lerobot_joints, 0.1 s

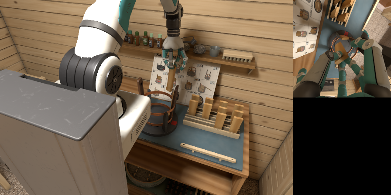R joints 3 41 90 -7 59 -146, 611 -53 341, -17 -10 -98, -84 53 9, 8, tips 0 -12 148, 47 -16 147, 6 10 146, -7 10 146, -111 -36 130. Torso joints 875. Base. Camera -260 -273 819, 73 31 -61, 38 -92 -1
{"j1.pos": 2.7, "j2.pos": 40.8, "j3.pos": 90.1, "j4.pos": -7.4, "j5.pos": 58.7, "j6.pos": -146.3, "grip.pos": 5, "thumb_x.pos": 0.0, "thumb_y.pos": -12.3, "thumb_z.pos": 148.3, "index_x.pos": 46.8, "index_y.pos": -15.5, "index_z.pos": 146.6, "middle_x.pos": 6.0, "middle_y.pos": 10.0, "middle_z.pos": 145.7, "ring_x.pos": -6.6, "ring_y.pos": 9.9, "ring_z.pos": 145.7, "little_x.pos": -111.3, "little_y.pos": -36.4, "little_z.pos": 129.6, "t1.pos": 874.9, "forward.pos": 0.0, "left.pos": 0.0, "turn_left.pos": 0.0}

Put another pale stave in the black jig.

{"j1.pos": 2.8, "j2.pos": 41.4, "j3.pos": 90.4, "j4.pos": -7.5, "j5.pos": 57.8, "j6.pos": -146.2, "grip.pos": 0, "thumb_x.pos": 0.0, "thumb_y.pos": 10.1, "thumb_z.pos": 134.0, "index_x.pos": 46.8, "index_y.pos": -15.6, "index_z.pos": 146.6, "middle_x.pos": -1.3, "middle_y.pos": -2.5, "middle_z.pos": 137.6, "ring_x.pos": 0.3, "ring_y.pos": -1.7, "ring_z.pos": 138.0, "little_x.pos": -110.8, "little_y.pos": -36.1, "little_z.pos": 129.9, "t1.pos": 874.8, "forward.pos": -0.1, "left.pos": -0.1, "turn_left.pos": 0.0}
